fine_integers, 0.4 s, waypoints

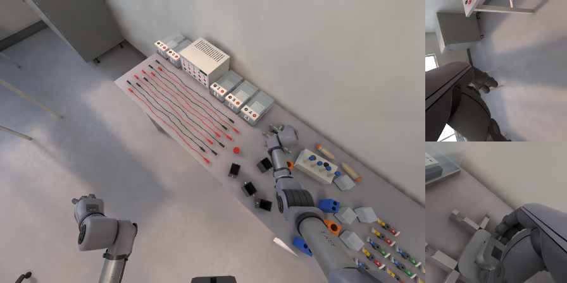R 575 -409 39, 0 0 -100, 73 -68 0, 45, tips 15 16 125, 23 77 125, 5 75 126, -11 40 66, -27 38 59. L 189 449 262, -34 69 -63, -94 -21 27, 96, tips 15 12 123, 26 -105 124, 5 -106 125, -16 -106 122, -40 -102 103. Base. Camera 216 -2 916, 36 -1 -93, -3 -100 0
57523,-40872,3853,28798,12539,21,4516,1494,1588,12462,2316,7657,12533,500,7549,12577,-1133,4028,6561,-2710,3787,5915,18890,44857,26160,-19163,17395,11383,9600,1503,1201,12308,2592,-10545,12443,500,-10622,12529,-1612,-10635,12168,-3973,-10203,10318,0,0,0

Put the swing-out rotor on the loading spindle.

57515,-40880,3867,28800,12535,24,2217,1592,3234,12128,2221,6586,12359,500,6275,12277,-1142,4027,6466,-2714,3785,5819,18891,44863,26192,-19197,17424,11341,9600,1500,1198,12308,2592,-10543,12443,500,-10620,12530,-1612,-10635,12168,-3973,-10203,10318,-51,-25,0
